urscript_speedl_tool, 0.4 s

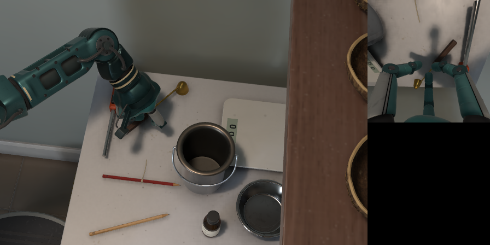R -62 1133 585, 16 98 9, -69 5 72, 20, tips 0 -25 150, 13 8 149, -13 8 149. Camera 1183, 2 90 45, 100 -2 0

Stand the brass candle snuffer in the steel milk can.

speedl(in_tool([0.010, -0.002, -0.023, -0.01, 0.02, 0.34]), a=5)
rq_move(195)
set_thumb([0.000, 0.000, 0.002])
set_index([0.000, 0.000, -0.003])
set_middle([0.000, 0.000, -0.003])
